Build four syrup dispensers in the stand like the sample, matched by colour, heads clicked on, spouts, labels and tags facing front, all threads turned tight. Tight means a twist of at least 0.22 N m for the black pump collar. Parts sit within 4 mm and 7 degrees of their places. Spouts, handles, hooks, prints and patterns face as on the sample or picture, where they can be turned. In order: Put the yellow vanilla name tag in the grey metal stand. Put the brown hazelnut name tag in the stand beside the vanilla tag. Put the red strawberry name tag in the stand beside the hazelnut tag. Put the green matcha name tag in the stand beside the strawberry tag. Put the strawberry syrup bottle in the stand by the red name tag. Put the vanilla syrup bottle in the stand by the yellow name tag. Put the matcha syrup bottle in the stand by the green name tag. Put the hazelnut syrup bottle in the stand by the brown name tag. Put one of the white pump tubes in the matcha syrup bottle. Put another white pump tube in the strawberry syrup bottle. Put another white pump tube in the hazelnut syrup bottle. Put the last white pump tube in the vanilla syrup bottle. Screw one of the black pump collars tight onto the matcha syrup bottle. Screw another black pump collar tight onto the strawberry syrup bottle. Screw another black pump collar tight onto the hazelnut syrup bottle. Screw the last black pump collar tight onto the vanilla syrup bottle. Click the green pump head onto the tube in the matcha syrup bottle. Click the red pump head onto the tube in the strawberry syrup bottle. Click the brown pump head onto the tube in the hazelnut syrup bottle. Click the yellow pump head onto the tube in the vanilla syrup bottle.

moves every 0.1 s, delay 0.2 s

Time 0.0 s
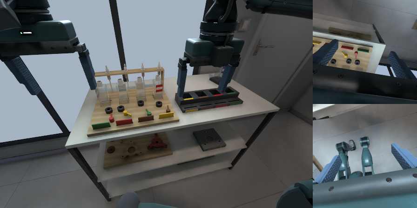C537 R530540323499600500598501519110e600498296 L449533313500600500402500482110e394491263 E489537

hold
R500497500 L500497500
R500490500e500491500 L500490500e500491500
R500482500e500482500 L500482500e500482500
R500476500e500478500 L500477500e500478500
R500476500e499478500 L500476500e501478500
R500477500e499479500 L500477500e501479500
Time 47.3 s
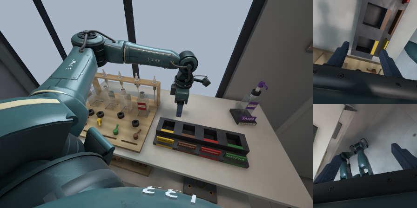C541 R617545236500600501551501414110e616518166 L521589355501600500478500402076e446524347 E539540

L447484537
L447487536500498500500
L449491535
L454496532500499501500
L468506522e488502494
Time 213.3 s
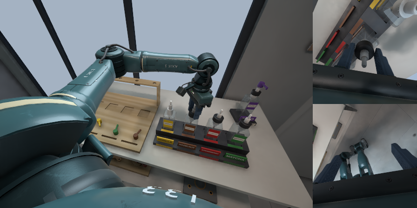C541 R617545236500600501551501414110e615518166 L540590345501600500480500598048e465534349 E539540

L500500499500489500500
L500500500500479500500
L500500500500465500500e500497500
L500500500500453500500
L500500500500447500500
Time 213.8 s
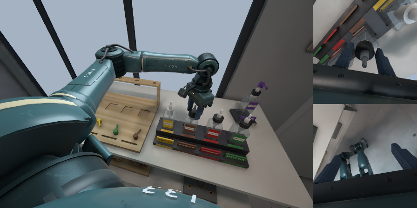C541 R617545236500600501551501414110e615518166 L540590345501600500458500591048e465534349 E539540

L500501500500444500500
L500500500500443500500e500498500
L500500500500443500500
L500500500500442500500
L500500500500442500500
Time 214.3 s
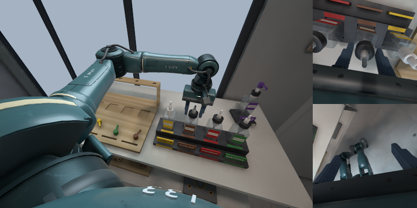C541 R617546236500600501551501414110e615519165 L540591345501600500401500511048e465535349 E539540

L500499500500443500500e499497500
L500500500500443500500
L500500500500442500500
L500500500500442500500
L500500500500443500500e500497499
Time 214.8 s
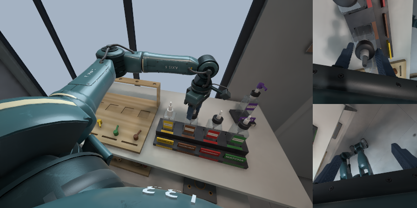C541 R617546236500600501551501414110e616519165 L540592345500600500445500417048e465535349 E539540

L500500500500443500500
L500499500500442500500
L500498500500442500500
L500500500500443500500
L500501500500443500500
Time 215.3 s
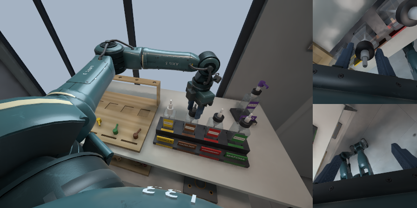C541 R617544236500600501551501414110e615518166 L540589345500600500549500413048e465531349 E539540

L500501500500443500500
L500500500500443500500e500495500
L500499500500445500500
L500500500500450500500
L500501500500462500500
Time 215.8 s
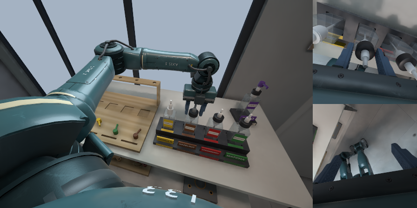C541 R617545236500600501551501414110e615518166 L540590345501600500600499502048e465531349 E539540

L500500500500475500494
L500499500500488500500
L500500500500496500494
L500500500500500500494
L500500500500501500494
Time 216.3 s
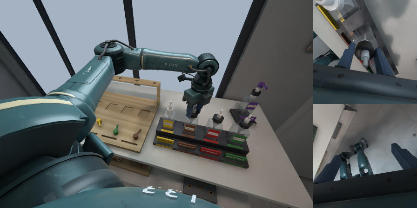C541 R617545236500600501551501414110e615518166 L540590345501600500586499551040e465531349 E539540

hold
L500500500500502501494
L500500500500510501500
L500500500500520500500
L499500500500533500500
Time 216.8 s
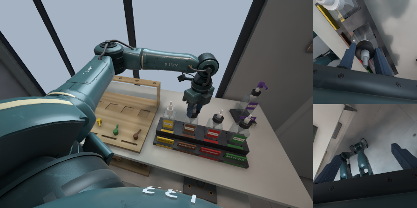C541 R617545236500600501551501414110e615518166 L540590345501600500588499548038e465531349 E539540

L500501500500545500500
L500501500500552500500
L500501500500555500500e501500500
L500501500500555500500
L500501500500556500500
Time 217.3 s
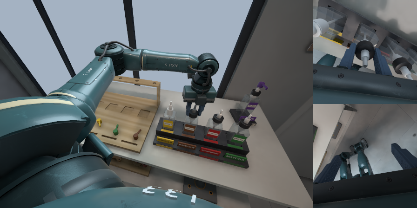C541 R617545236500600501551501414110e615518166 L540590345501600499596499474038e465532349 E539540

L500501500501556500500
L500501500501556500500
L500501501500556500500e499499500
L500501501500556500500
L500501500501556500500
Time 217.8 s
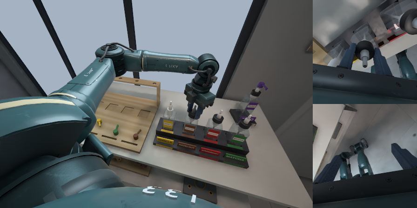C541 R617545236500600501551501414110e616519166 L540591344500600500524499403038e465533349 E539540

L500501500501556500500
L500501501500556500500
L500501501500556500500
L500501501500556500500e498499500
L500501500500556500500
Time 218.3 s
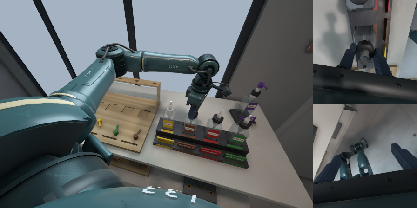C541 R617545236500600501551501414110e615519166 L540591345500600500421500439038e465534349 E539540

L500501500500554500500
L500501501500552500500
L500501501500545499500
L500501500500537500500
L500501500500533500500
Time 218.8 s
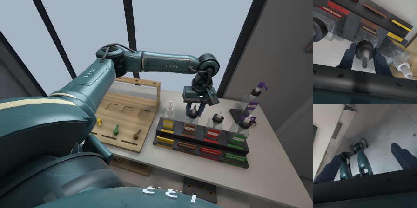C541 R617545236500600501551501414110e615518166 L540591345500600500403500525038e465534349 E539540

L500501500500531500500e498497500
L500501500500527500500
L500501500500521500500
L500500500500512500500
L500500500500505500504
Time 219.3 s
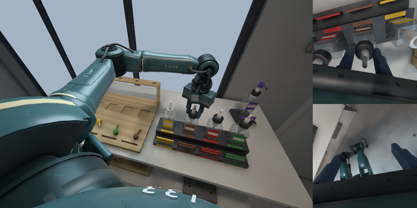C541 R617545236500600501551501414110e616518166 L540591345501600500431500573038e465534349 E539540

hold
hold
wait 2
L500500500500502500513
hold
hold
